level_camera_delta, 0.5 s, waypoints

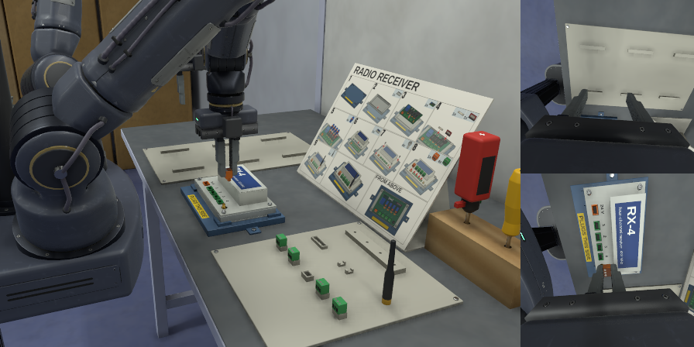R -63 344 891, 0 100 0, 93 0 37, 13. L -158 278 1225, 0 100 0, 93 0 37, 72. Base. Camera 443, 0 37 93, 100 0 0

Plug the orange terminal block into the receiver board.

R445518592501500500487 L500500500 B500500500
